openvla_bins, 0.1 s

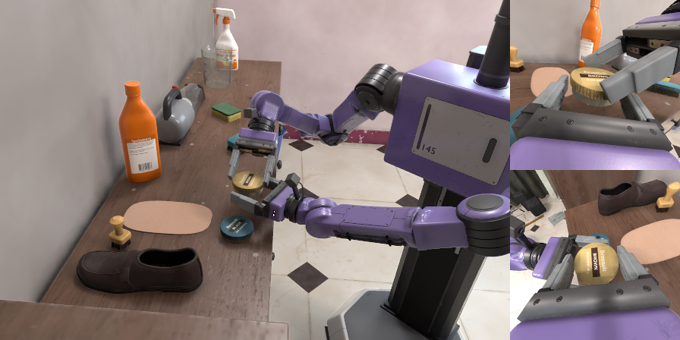R -16 17 1002, -23 90 -36, -97 -16 20, 78. L -20 46 1021, -84 -32 44, 54 -44 72, 94. Camera 665, 3 -84 -54

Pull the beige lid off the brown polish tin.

128 128 128 128 128 128 186 128 128 128 128 128 128 146
